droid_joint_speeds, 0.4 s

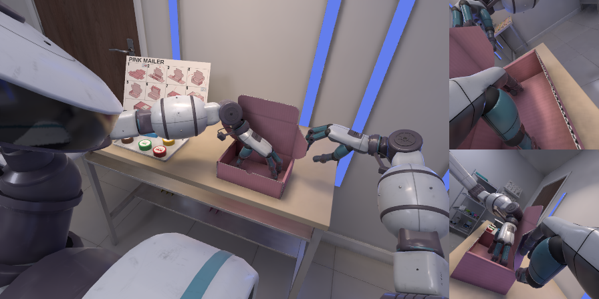R joints 78 42 -23 76 119 -78 -66, 817 -263 946, 12 61 -78, 16 76 63, 30, tips 21 33 153, 29 81 154, 5 84 154. L joints 104 25 -76 84 90 -59 -31, 790 -88 820, 3 -3 -100, -14 99 -3, 119, tips 21 15 151, 30 -129 154, 6 -130 155. Torso joints 352. Base. Camera 43 -249 1445, 76 30 -58, 39 -92 4

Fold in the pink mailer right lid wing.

[-0.10, 0.25, -0.23, 0.79, -0.70, 0.81, 1.01, 0.74, 0.000, 0.000, 0.000, 0.003, 0.005, 0.001, 0.000, 0.000, 0.000, -0.01, 0.00, 0.00, -0.01, 0.00, 0.00, -0.01, 0.09, 0.003, -0.012, 0.004, 0.000, 0.000, 0.000, 0.000, 0.000, 0.000, 0.002, 0.000, 0.000, -0.002]
